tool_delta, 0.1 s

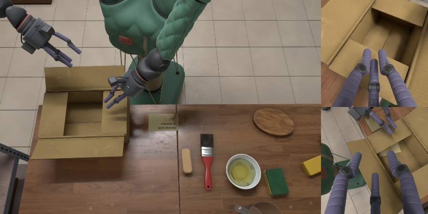R -289 714 468, 67 69 -28, -7 -32 -94, 50. L -177 835 357, -73 58 -37, -65 -40 65, 15. Camera 1019, 1 93 38, 100 -1 0

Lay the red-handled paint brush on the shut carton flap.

R500500500 L501493495501499501540
